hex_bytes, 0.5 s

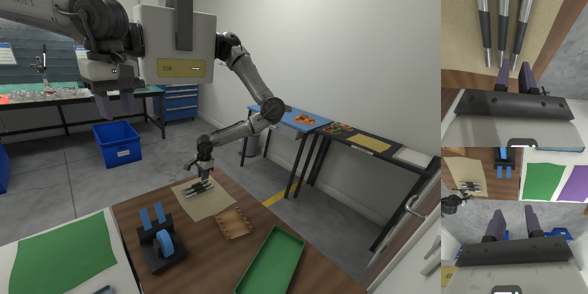R -218 160 425, 0 100 0, -63 0 -77, 38. L -35 596 777, 0 100 0, -59 0 81, 20. Base. Camera 644, 4 48 87, 100 -8 0

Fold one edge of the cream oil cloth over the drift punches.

6A24F5CAB80A80246FC9B71593782F800800800C95800800800
